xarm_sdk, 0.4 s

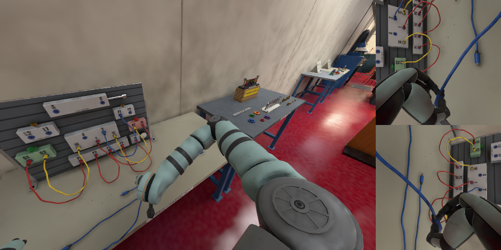R 433 -133 117, 25 -49 -83, 84 54 -6, 3, tips 15 27 90, 15 48 92, 5 37 53. L 434 273 116, 18 52 -83, -89 44 8, 2, tips 15 -28 90, 15 -49 91, 5 -37 54. Base. Head -38 31. Camera 105 -54 638, 64 -52 -57, -61 -79 5
right.set_servo_cartesian([432.7, -132.6, 117.0, -175.5, 33.3, 124.9])
right.set_gripper_position(31)
right.move_thumb(14.9, 27.2, 90.2)
right.move_index(15.5, 48.0, 92.0)
right.move_middle(5.4, 37.4, 53.5)
left.set_servo_cartesian([433.6, 272.7, 115.8, 174.7, 33.2, -119.1])
left.set_gripper_position(26)
left.move_thumb(14.9, -27.7, 90.1)
left.move_index(15.4, -48.8, 91.4)
left.move_middle(5.1, -36.7, 54.1)
base.move(0.0, 0.0, 0.0)
head.move(-37.6, 31.0)

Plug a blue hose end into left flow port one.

right.set_servo_cartesian([458.7, -122.4, 183.1, -171.8, 31.6, 147.9])
right.set_gripper_position(0)
right.move_thumb(15.8, 34.5, 87.0)
right.move_index(16.5, 40.4, 87.9)
right.move_middle(5.4, 38.2, 53.0)
left.set_servo_cartesian([460.1, 228.9, 181.9, 171.4, 31.3, -145.0])
left.set_gripper_position(0)
left.move_thumb(15.0, -35.3, 87.1)
left.move_index(16.4, -41.3, 87.4)
left.move_middle(5.1, -37.7, 52.9)
